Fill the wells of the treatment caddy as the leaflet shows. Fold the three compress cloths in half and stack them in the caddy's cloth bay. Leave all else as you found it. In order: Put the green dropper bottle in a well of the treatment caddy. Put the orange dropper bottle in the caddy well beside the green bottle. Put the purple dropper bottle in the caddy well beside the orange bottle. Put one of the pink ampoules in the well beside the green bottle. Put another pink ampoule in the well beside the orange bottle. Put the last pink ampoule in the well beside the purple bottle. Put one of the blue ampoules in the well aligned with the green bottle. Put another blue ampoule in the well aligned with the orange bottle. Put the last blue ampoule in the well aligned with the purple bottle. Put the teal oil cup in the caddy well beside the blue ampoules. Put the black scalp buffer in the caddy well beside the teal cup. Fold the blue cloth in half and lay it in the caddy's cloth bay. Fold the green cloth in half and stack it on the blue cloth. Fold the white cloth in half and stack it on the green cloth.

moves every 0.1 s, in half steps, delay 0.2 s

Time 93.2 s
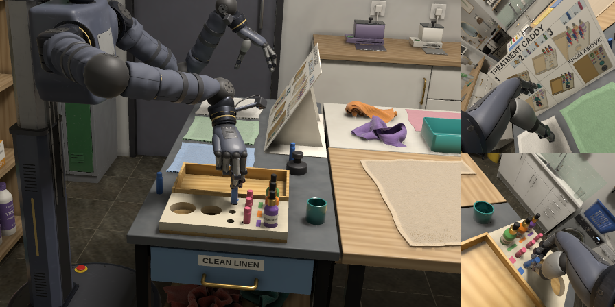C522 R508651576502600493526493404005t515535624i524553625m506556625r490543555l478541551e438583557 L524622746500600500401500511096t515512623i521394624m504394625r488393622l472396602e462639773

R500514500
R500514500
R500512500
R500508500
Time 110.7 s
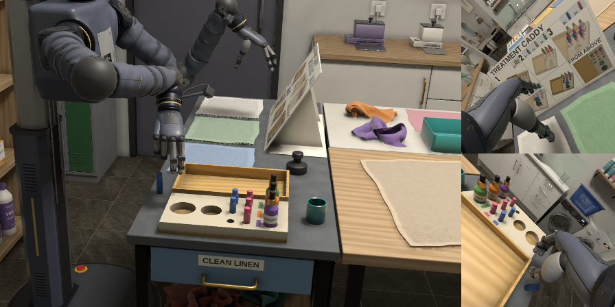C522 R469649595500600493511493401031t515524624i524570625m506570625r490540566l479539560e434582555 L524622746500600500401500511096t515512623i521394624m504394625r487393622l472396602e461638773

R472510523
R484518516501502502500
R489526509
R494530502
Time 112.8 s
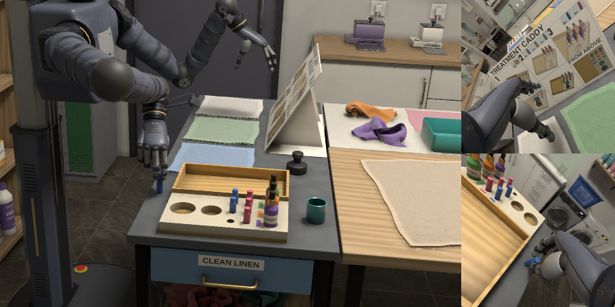C522 R460658602500600494508493401009t515533624i524557626m506557626r490540566l479539560e440586559 L524622746500600500401500511096t515512623i521394624m504394625r488393622l472396602e462639773

Rt500506498i499499498m500497498r500500499l500501499
Rt501511497i499499498m500496498r500500497l501500497
Rl501500497
Ri499496499m499495498r500500497l501501497
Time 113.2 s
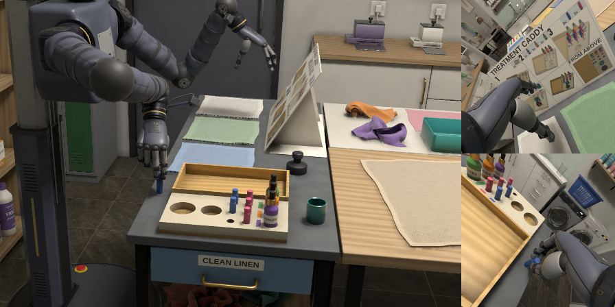C522 R460658602500600494508494401007t515533624i524554625m507556625r490540565l479539559e440586559 L524622746500600500401500511096t515512623i521394624m504394625r488393622l472396602e462639773

Rt500507498r500500497l501500497
Rr500500497l500500498
Rr500500497l500500498
hold
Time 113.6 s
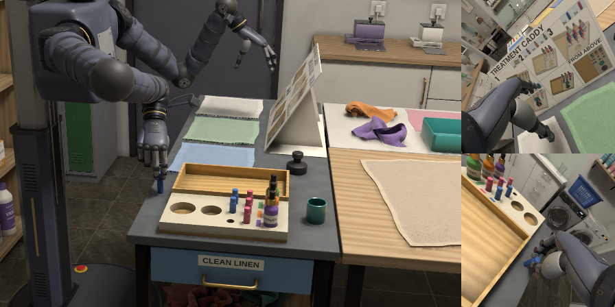C522 R460658602500600494508493401006t515534624i524555625m506556625r490540561l479539555e440586559 L524622746500600500401500511096t515512623i521394624m504394625r487393622l472396602e462639773

R500494500r500501498l500501498
R502486499
R503474497
R503462497r499501498l500501499
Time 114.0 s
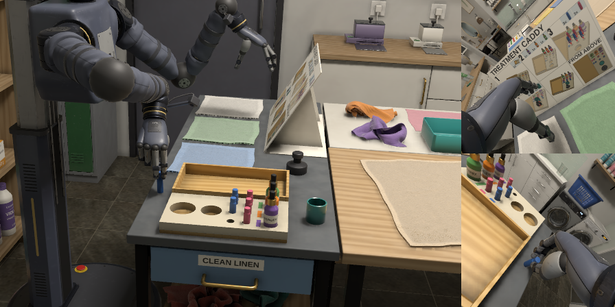C522 R460657602501600494508493401006t515534624i524555625m506556625r490541558l479540553e440585559 L524622746500600500401500511096t515512623i521394624m504394625r487393622l472396602e462639773

R507452496e493466501
R509446492e489452499
R516454482e477454491
R526472463500498500500
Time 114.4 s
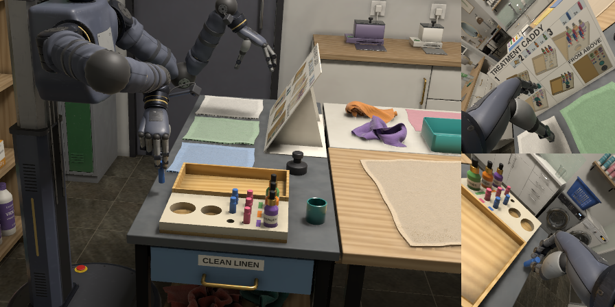C522 R462647601501600494508493401006t515534624i524555625m506556625r490542557l478541552e438578558 L524622746500600500401500511096t515512623i521394624m504394625r488393622l472396602e462639773

R535486445498494501500
R540494436498494501500
R542498434499494498500t499508498r500501500
R542498434499494498500t499509498m500495498r500501499
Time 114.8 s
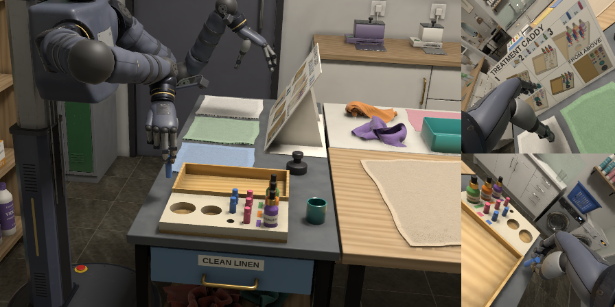C522 R469643590500600493511493401006t515534624i524554625m506556625r490542557l478541552e428575553 L524622746500600500401500511096t515512623i521394624m504394625r488393622l472396602e462639773

R543496433499492498500t499511497i499495498m500494497
R543496433499492498500l500501499
R543496433499494498500
R543498433500494497500t500511497
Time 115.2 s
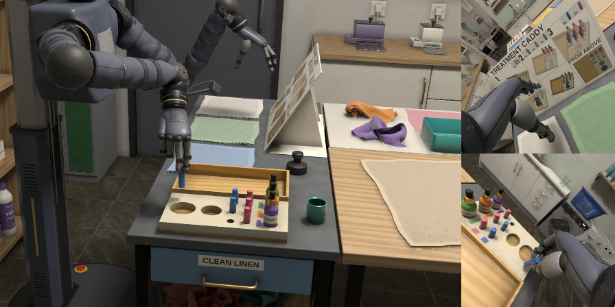C522 R478643576500600493516493402005t514535624i524554625m506556626r490543556l478542551e419577549 L524622746500600500401500511096t515512623i521394624m504394625r488393622l472396602e462639773

R546498436502494499500
R551498440500492500500
R558500447499492498500
R564502458499494498500
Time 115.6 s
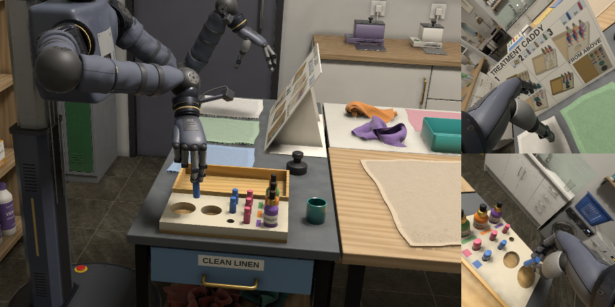C522 R488642562501600494521494402005t514535624i524554625m506556626r490543556l478542551e416578548 L524622746500600500401500511096t515512623i521394624m504394625r488393622l472396602e462639773

R564502468499494498500
R561504476499494498500e537488514
R547512485499496498500
R529524491
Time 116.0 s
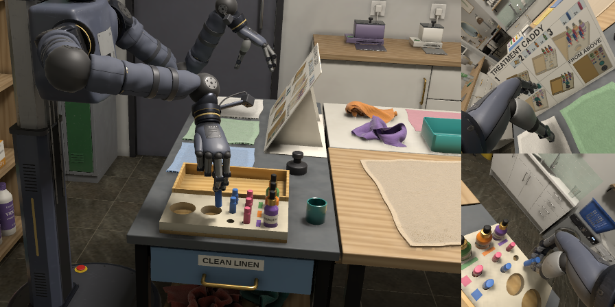C522 R501643554501600493525493403005t514535624i524554625m506557626r490543556l478542551e422577550 L524622746500600500401500511096t515512623i521394624m504394625r487393622l472396602e462639773

R513530494
R504526499
R500516500502498499500
R498506501
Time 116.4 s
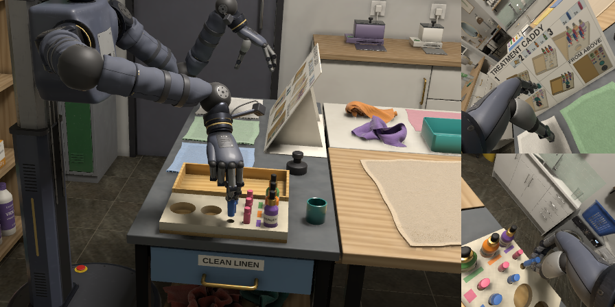C522 R506648553501600493526493404005t514535624i524554625m506557626r490543556l478542551e426578552 L524622746500600500401500511096t515512623i521394624m504394625r488393622l472396602e462639773

hold
hold
hold
R504502502501500507500
R507506502501500514500
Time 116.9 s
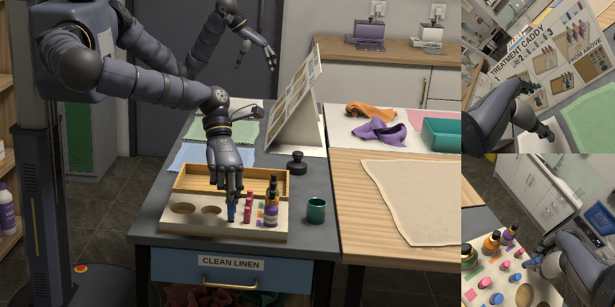C522 R505649553502600494527493404005t514535624i524554625m506557626r490543556l478542551e426578552 L524622746500600500401500511096t515512623i521394624m504394625r487393622l472396602e462639773

R505506503
R501506502501500504500
R499504498
R499506498t501511496i499496499m500493497
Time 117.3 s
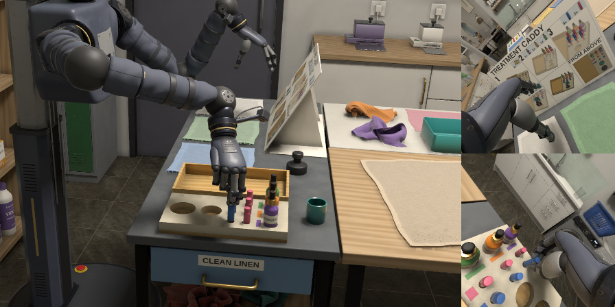C522 R506650554495600494527496404005t514535624i524554625m506557626r490543556l478542551e429578553 L524622746500600500401500511096t515512623i521394624m504394625r488393622l472396602e462639773

R500510500
R501512502
R501512502
R500514500
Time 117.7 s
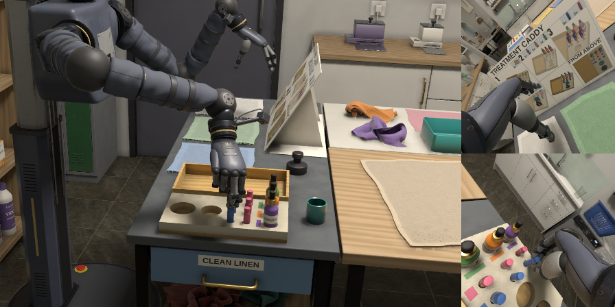C522 R506652553495600495527496404005t515535624i524555626m506557626r490543556l478542551e430579553 L524622746500600500401500511096t515512623i521394624m504394625r488393622l472396602e462639773

R498514501
R500512500
R500508500
hold
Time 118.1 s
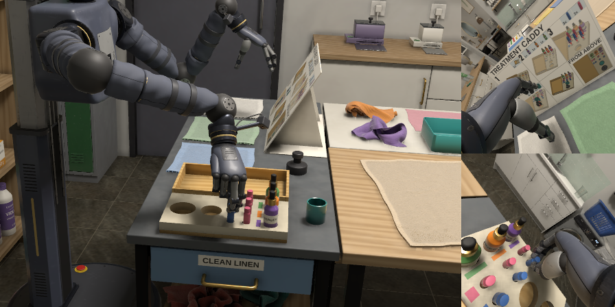C522 R506655553495600495527496404005t515535624i524554626m507557626r490543556l478542551e431580554 L524622746500600500401500511096t515512623i521394624m504394625r488393622l472396602e462639773

hold
Rt500508498i499496499m499494498
Rt500503499i500499499m500498499
Rt500499500i500501500m500501500
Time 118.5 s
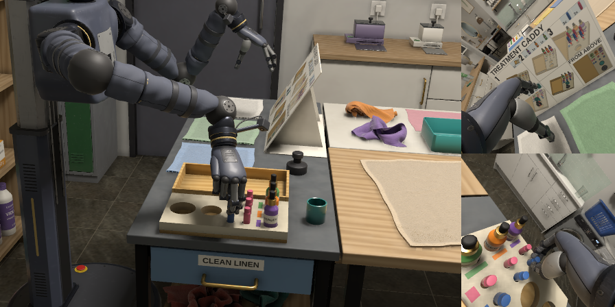C522 R506656553495600495527496404005t515535624i524554626m506557626r490543556l478542551e431580554 L524622746500600500401500511096t515512623i521394624m504394625r488393622l472396602e462639773

Rt500498500i500503500m500503500
Rt500497500i500504500m500504500
Rt500496500i500504500m500504500
Rt500494500i500510500m500508500r500500503l500498503
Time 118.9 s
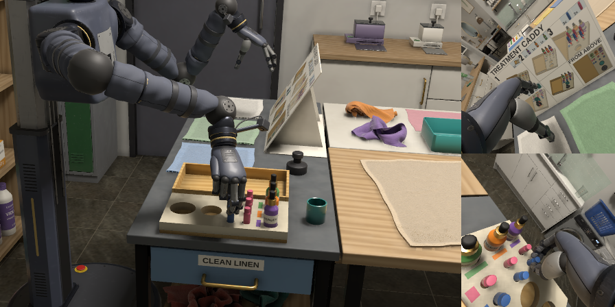C522 R506656553495600495527496404010t515533624i524557626m506559626r490543556l478542551e431580554 L524622746500600500401500511096t515512623i521394624m504394625r487393622l472396602e462639773

Rt500496500i500508500m500506499r500499504l500499503
Rr500498507l501498506
Rr500499504l501499503
Rr500501504l501498503
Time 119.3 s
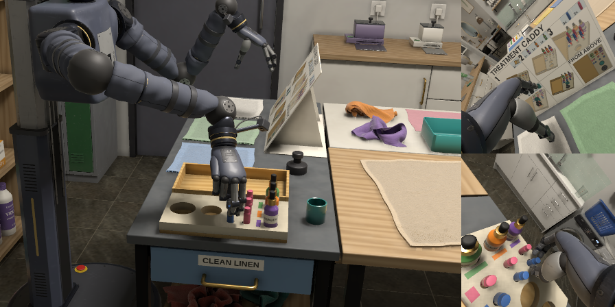C522 R506656553495600495527496404023t515527624i524566625m506566625r490542559l478541553e431580554 L524622746500600500401500511096t515512623i521394624m504394625r487393622l472396602e462639773

Rr500500502l501499503
Rr500500502
hold
Rr500499501
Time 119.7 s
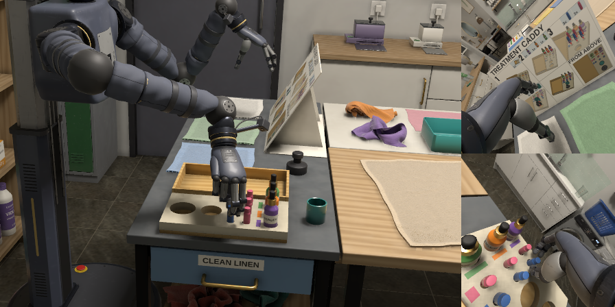C522 R506656553495600495527496404024t515527624i524566626m506567625r490541564l479539558e431580554 L524622746500600500401500511096t515512623i521394624m504394625r487393622l472396602e462639773

R500498500r500499501
R500490500l500500501
R500482500
R500468500
R500456500t500495500i500505500m500504500e494478499
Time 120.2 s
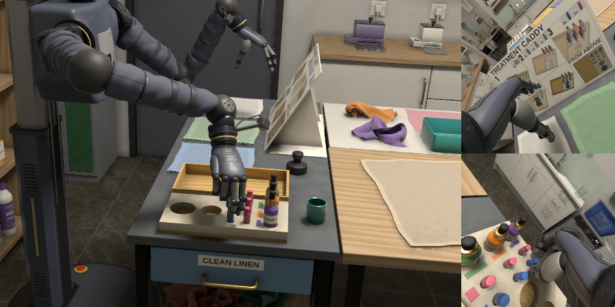C522 R506654553495600495527496404025t515527624i524566626m506567625r490540566l479539560e430580553 L524622746500600500401500511096t515512623i521394624m504394625r487393622l472396602e462639773

R501442502t500487500i500513500m500513500
R503432503t500480500i500520500m500520500
R515430506500498500500t500483500i500517500m500517500
R532436510500494500500m500510500
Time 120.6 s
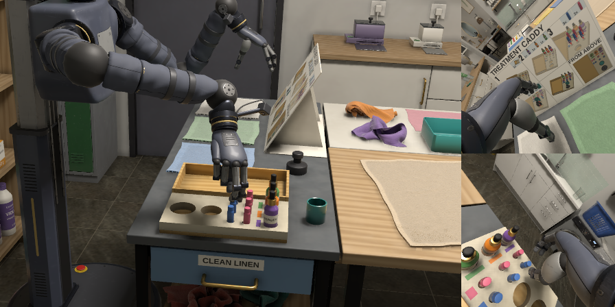C522 R506642554495600495527496404049t515515624i524579626m506579625r490540566l479539560e428575553 L524622746500600500401500511096t515512623i521394624m504394625r487393622l472396602e462639773

R547460516502482499500
R559480521502472499500
R569494524502468499500
R577498527503468497500e542490525
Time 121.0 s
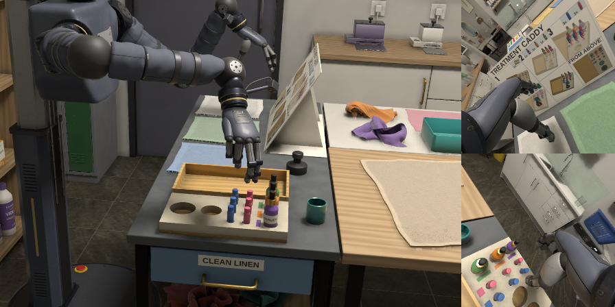C522 R516633557496600495538497408069t514505624i524589626m506589625r490540566l479539560e432573555 L524622746500600500401500511096t515512623i521394624m504394625r487393622l472396602e462639773

R580500528503468497500
R580500528503468497500
R581500529503468497500
R581500526502468496500
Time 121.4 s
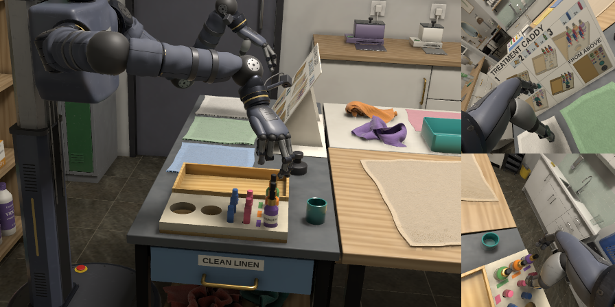C522 R533633563498600497559498419069t515505624i524589626m506589625r490540566l479539560e442572561 L524622746500600500401500511096t515512623i521394624m504394625r488393622l472396602e462639773

R578502526502468496500
R572506524502468496500
R558512520502474496500
R543522514503480497500e527514524
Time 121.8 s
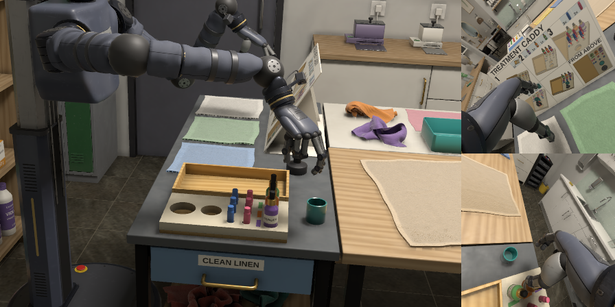C522 R549633568500600498576499436069t515505624i524589626m506589625r490540566l479539560e451575568 L524622746500600500401500511096t515512623i521394624m504394625r487393622l472396602e462639773

R529536510502488499500
R521548506
R511558504
R504558502
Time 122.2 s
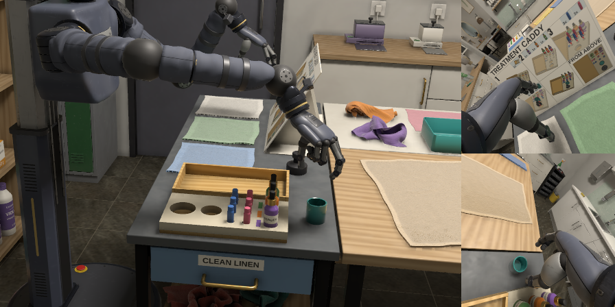C522 R556641571501600499582499443069t515505624i524589626m506589625r490540566l479539560e457579573 L524622746500600500401500511096t515512623i521394624m504394625r487393622l472396602e462639773

R500558500
R499556498
R500552500
R500546500e504516507
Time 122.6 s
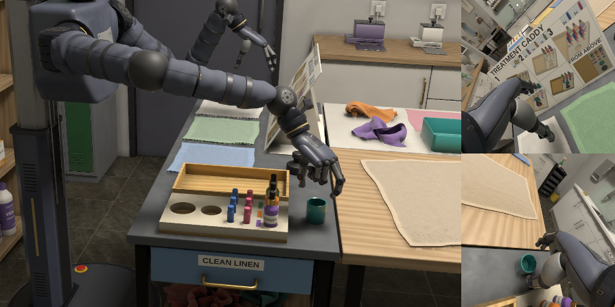C522 R557653571501600499582499443069t515505624i524589626m506589625r490540566l479539560e458585575 L524622746500600500401500511096t515512623i521394624m504394625r488393622l472396602e462639773

R500534500
R500522500
R498510501
hold
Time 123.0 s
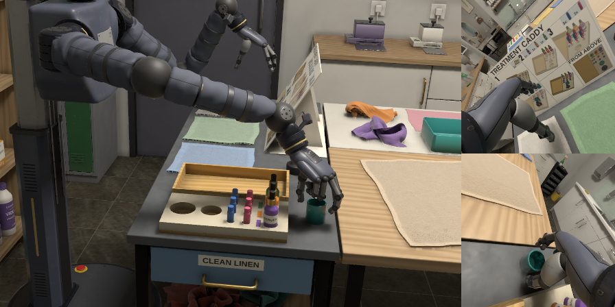C522 R557661571501600499582499443069t515505624i524589626m506589625r490540566l479539560e459589576 L524622746500600500401500511096t515512623i521394624m504394625r487393622l472396602e462639773

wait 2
Rt500505500i500497500m500496500
Rt500506500i500496500m500495500
Rt500506500i500496500m500495500
Rt500505500i500496500m500495500
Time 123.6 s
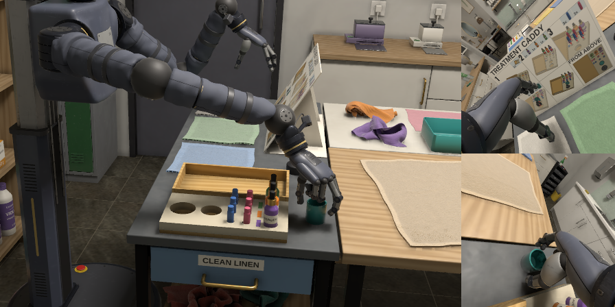C522 R557661571501600499582498443065t515507624i524587626m506587625r490540566l479539560e459589576 L524622746500600500401500511096t515512623i521394624m504394625r488393622l472396602e462639773

Rt500504500i500496500m500495500
Rt500504500i500496500m500495500
Rt500504500i500495500m500495500
Rt500504500i500495500m500495500
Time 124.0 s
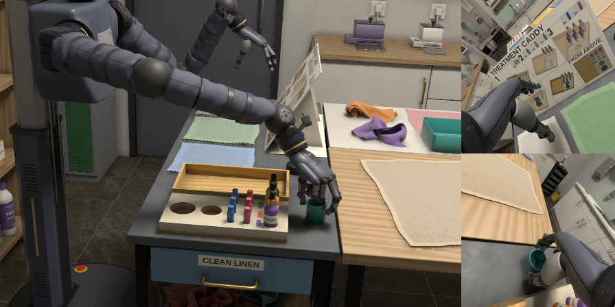C522 R557661571501600499582498443053t515513624i524582626m506581625r490540566l479539560e459589576 L524622746500600500401500511096t515512623i521394624m504394625r487393622l472396602e462639773

Rt500504500i500495500m500495500
R500500500t500504500i500494500m501500500
Rt500499500i500494500m500501500
Rt500499500i500499500m500499500
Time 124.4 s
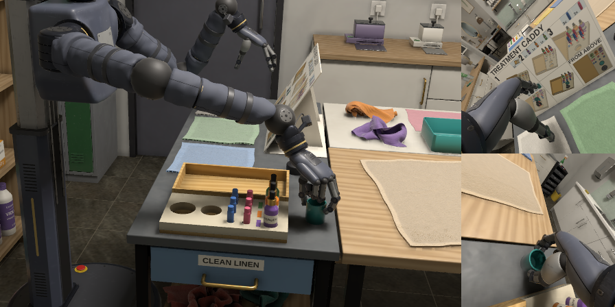C522 R557661571501600499582498443044t515517624i524576626m506576625r490540566l479539560e459589576 L524622746500600500401500511096t515512623i521394624m504394625r487393622l472396602e462639773

Rt501507499i499497499m499495499l500501499
Rt501515498i499495499m500493499r500500497l501500497
Rt501518497i499491498m500492498l501500497
Rm500492498r500500497l501500497
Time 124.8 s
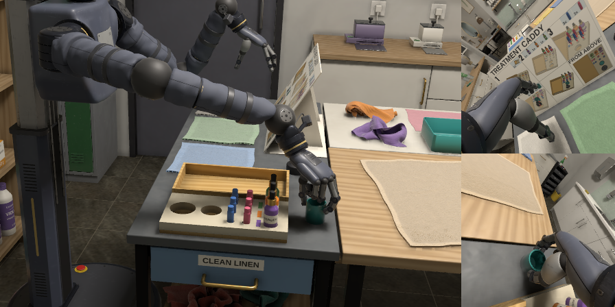C522 R557661571501600499582499443042t515517624i524574625m506575625r490540566l479539559e459589576 L524622746500600500401500511096t515512623i521394624m504394625r487393622l472396602e462639773

Rt501517497i499490498m500491498r500500497l501500497
hold
Rr500500497l500500498
R500498500t502513498i499493499m500494498r500501497l500500498
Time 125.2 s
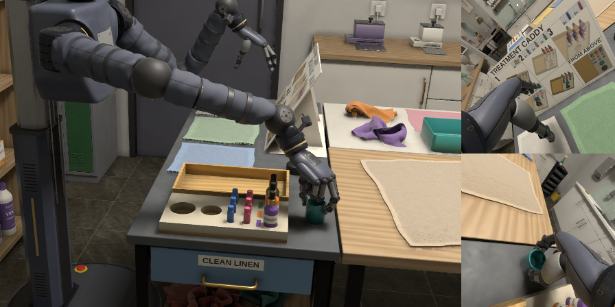C522 R557661571501600499582499443040t514518624i524573625m506574625r490540561l479539555e459589576 L524622746500600500401500511096t515512623i521394624m504394625r487393622l472396602e462639773

R500492500t502512498l500501498
R500482500r500501498l500501498
R500466500t501513498r500501498
R498454501
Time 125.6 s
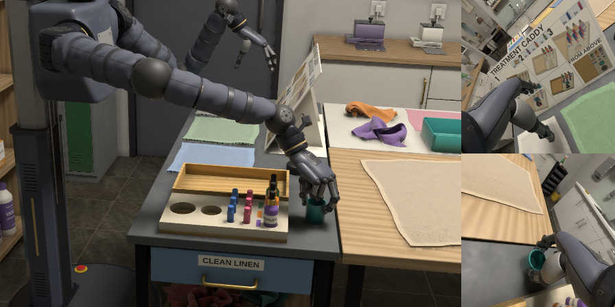C522 R557660571501600499582499443041t515518624i524573625m506574625r490541558l479540553e459588576 L524622746500600500401500511096t515512623i521394624m504394625r487393622l472396602e462639773

R498444501
R499434498r499501499l500501499
R499428498t500515498i499492499e493460495
R500426500t501517497m500493498r499501499
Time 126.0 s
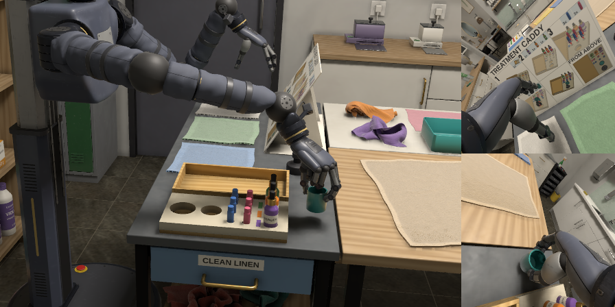C522 R557650571501600499582498443041t515518624i524573625m506574625r490541557l479540552e457583574 L524622746500600500401500511096t515512623i521394624m504394625r487393622l472396602e462639773

R498426501t501518496i499491498m500492498l500501500
R493430501r500501500
R480440498500504500500
R465454495500512500500
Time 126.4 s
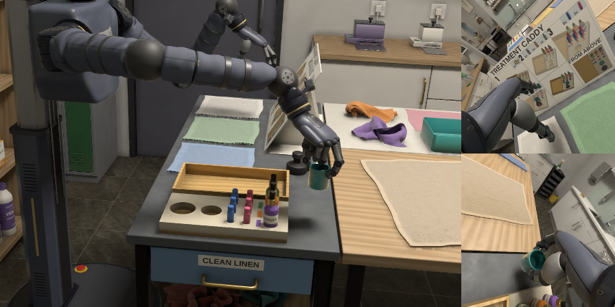C522 R557634571501600499582498443040t514518624i524573625m506574625r490542556l478542551e456575573 L524622746500600500401500511096t515512623i521394624m504394625r487393622l472396602e462639773

R452472495500522500500
R441486494500528500500
R434496495500532500500e462482472
R428500494501532502500e463482474
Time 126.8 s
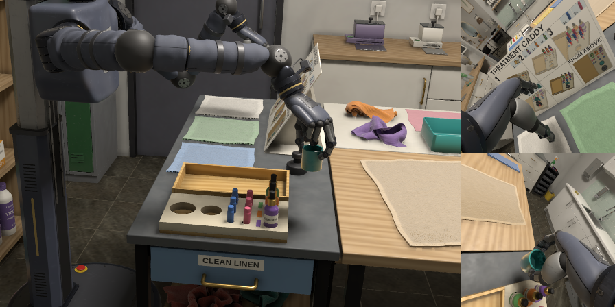C522 R549626570502600499575498434040t514518624i524573625m507574625r490543556l478542551e449571567 L524622746500600500401500511096t515512623i521394624m504394625r487393622l472396602e462639773

R424500493500532503500
R422502494500532503500
R422502494501532502500
R424502493501532502500
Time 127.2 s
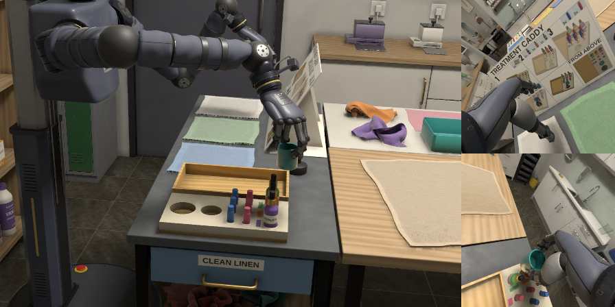C522 R533626569501600498558498418040t514518624i524573625m507574625r490543556l478542551e441569561 L524622746500600500401500511096t515512623i521394624m504394625r487393622l472396602e462639773

R424502493500534500500e466496481
R425502494498534501500
R425502494500532503500
R425502494501532502500
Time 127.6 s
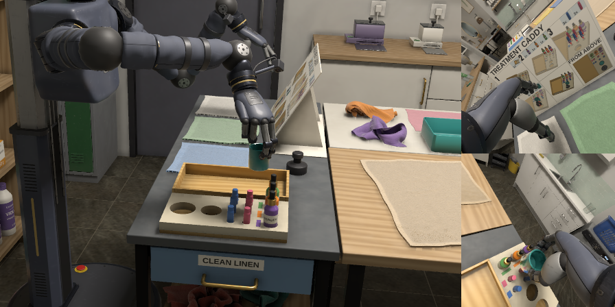C522 R517626567502600498536498407040t514518624i524573625m507574625r490543556l478542551e433569557 L524622746500600500401500511096t515512623i521394624m504394625r488393622l472396602e462639773

R434504495501532502500
R444508494501530502500
R458516496500522503500
R467522498500516503500
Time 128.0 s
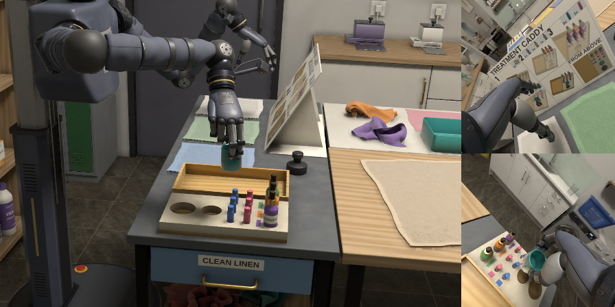C522 R502627566501600498514498401040t514518624i524573625m507574625r490543556l478542551e427570553 L524622746500600500401500511096t515512623i521394624m504394625r488393622l472396602e462639773

R475532498e491506495
R480542498e491506495
R489546499t502515498i499492499
R496548501t502512498i499494499m499494498
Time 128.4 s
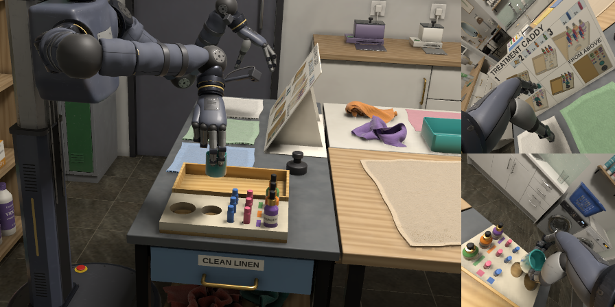C522 R495632565500600498504498400040t514518624i524573625m507574625r490543556l478542551e425572552 L524622746500600500401500511096t515512623i521394624m504394625r488393622l472396602e462639773

R500550500
R500550500t502513498m500494499
R500546500
R500540500
